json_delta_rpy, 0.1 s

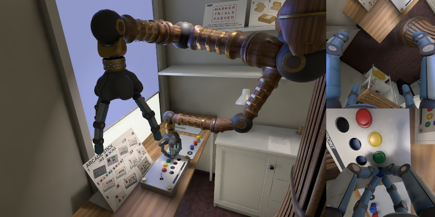R 665 -67 924, 0 0 -100, 56 -83 0, 19, tips 0 -20 177, 19 -1 177, 0 18 177, -16 0 176. L 526 488 1449, 0 0 -100, 0 -100 0, 195, tips 0 110 179, 110 0 179, 0 -110 179, -110 0 179. Base. Camera 173 873 1722, 45 -80 -39, -88 -46 -7

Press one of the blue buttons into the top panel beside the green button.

{"right": {"grip": 0.13, "index": {"index_x": 1.2, "index_y": 0.0, "index_z": 0.1}, "middle": {"middle_x": 0.0, "middle_y": 1.3, "middle_z": 0.0}, "ring": {"ring_x": -1.5, "ring_y": 0.0, "ring_z": 0.0}}}
